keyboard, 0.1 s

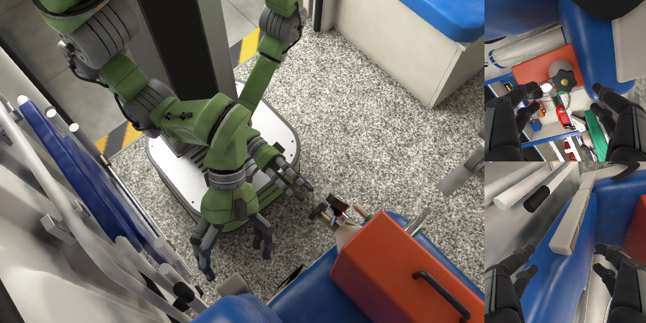R -87 840 191, 0 76 -66, 86 33 39, 93, tips 18 -54 147, 18 54 147, -18 54 147, -18 -54 147. L 47 1159 434, 66 0 -75, 25 94 22, 84, tips 18 50 147, 18 -50 147, -18 -50 147, -18 51 147. Camera 1740, -8 91 41, 100 9 0

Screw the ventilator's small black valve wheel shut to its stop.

L> d4 s7 i1 l1 x10
